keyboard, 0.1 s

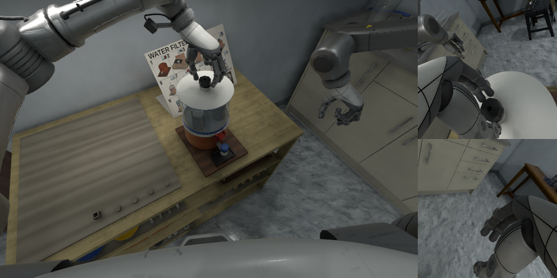R 418 465 405, 0 100 -1, 91 0 -42, 42, tips 14 22 134, 26 79 135, 7 80 135, -11 44 71. L -13 354 466, -1 100 -2, -94 -1 34, 43, tips 14 -21 134, 26 -81 136, 7 -81 135, -11 -43 71. Base. Head -6 55. Camera 670, 0 83 56, 100 0 0

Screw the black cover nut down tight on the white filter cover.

L> q10 x1
